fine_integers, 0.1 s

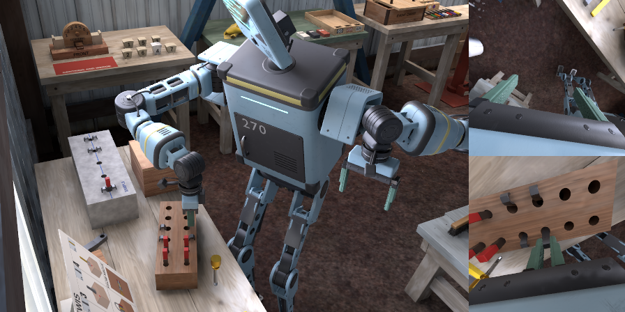R 415 -71 103, 0 0 -100, -76 -65 0, 13. L 290 405 361, 0 0 -100, 0 -100 0, 110. Base. Camera 1240 649 1095, -68 -47 -56, -58 81 3
41477,-7066,10303,-28496,13207,22,1346,29024,40515,36148,-31405,-5,13,11000,0,0,0

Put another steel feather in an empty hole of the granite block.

41382,-7046,13684,-28507,13204,29,46,29039,40529,36120,-31406,-5,14,11000,-1,7,2
